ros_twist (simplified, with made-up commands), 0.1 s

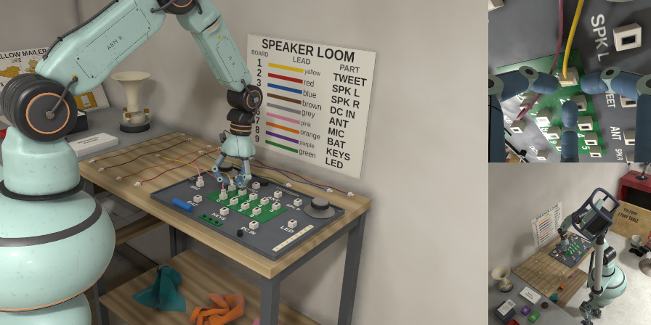R 463 -88 26, -16 -1 -99, 68 -73 -10, 26, tips 0 -21 133, 18 11 133, -18 10 132. Base. Camera -412 -900 603, 69 61 -39, 67 -74 2

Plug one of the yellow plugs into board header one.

twist: {linear: {x: 0.017, y: 0.022, z: -0.006}, angular: {x: 0.00, y: 0.00, z: 0.00}}
gripper: {position: 0.025}
thumb: {thumb_x: 0.000, thumb_y: 0.000, thumb_z: 0.000}
index: {index_x: 0.000, index_y: 0.000, index_z: 0.000}
middle: {middle_x: 0.000, middle_y: 0.000, middle_z: 0.000}
cmd_vel: {linear: {x: 0.000, y: 0.000}, angular: {z: 0.00}}
